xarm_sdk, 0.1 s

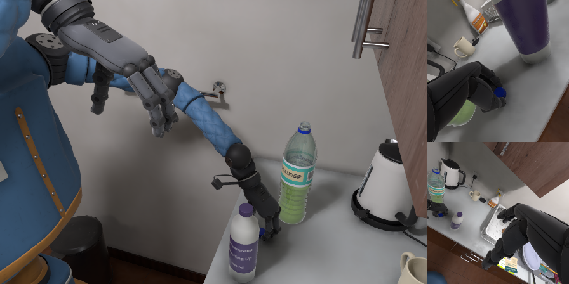R 432 -9 498, 0 0 -100, 100 0 0, 96, tips 17 -13 122, 29 106 124, 6 107 125, -18 107 121. L 598 280 17, 0 0 -100, -91 42 0, 23, tips 17 -27 123, 25 -67 125, 6 -66 124, -13 -40 64. Camera 683 -384 717, -27 81 -53, 95 32 0
right.set_servo_cartesian([432.0, -9.5, 498.4, -179.9, 0.1, 90.0])
right.set_gripper_position(850)
right.move_thumb(16.8, -12.7, 121.9)
right.move_index(29.1, 105.9, 123.5)
right.move_middle(5.6, 107.0, 124.6)
right.move_ring(-18.0, 106.8, 121.1)
left.set_servo_cartesian([597.8, 280.2, 16.5, 179.9, 0.0, -115.1])
left.set_gripper_position(201)
left.move_thumb(17.0, -27.4, 123.4)
left.move_index(25.3, -66.8, 124.8)
left.move_middle(5.6, -66.3, 124.4)
left.move_ring(-13.2, -40.3, 63.7)

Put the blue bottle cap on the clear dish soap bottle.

right.set_servo_cartesian([431.9, -9.6, 498.5, -179.9, 0.1, 90.0])
left.set_servo_cartesian([597.7, 279.7, 25.7, 179.9, 0.0, -115.1])
left.set_gripper_position(68)
left.move_thumb(19.7, -53.2, 113.8)
left.move_index(24.3, -50.8, 119.8)
left.move_middle(5.6, -52.3, 119.4)
left.move_ring(-13.2, -40.3, 60.7)
